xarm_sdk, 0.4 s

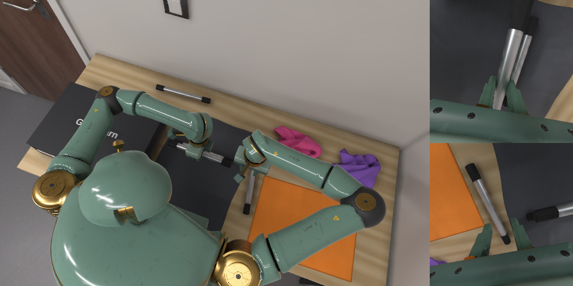R 410 -191 909, 1 1 -100, 3 100 1, 36. L 412 -9 895, 0 -1 -100, 100 -1 0, 21. Base. Camera 61 -181 1838, 39 13 -91, 36 -93 2
right.set_servo_cartesian([410.1, -191.1, 909.2, 179.5, 0.5, 178.4])
right.set_gripper_position(280)
left.set_servo_cartesian([411.7, -9.4, 894.9, 179.8, 0.4, 89.6])
left.set_gripper_position(164)
base.move(0.0, 0.0, 0.0)

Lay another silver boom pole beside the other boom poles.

right.set_servo_cartesian([403.6, -213.5, 888.9, 179.8, 0.6, 188.3])
right.set_gripper_position(319)
left.set_servo_cartesian([411.8, -9.1, 871.1, 179.7, 0.5, 89.6])
left.set_gripper_position(88)
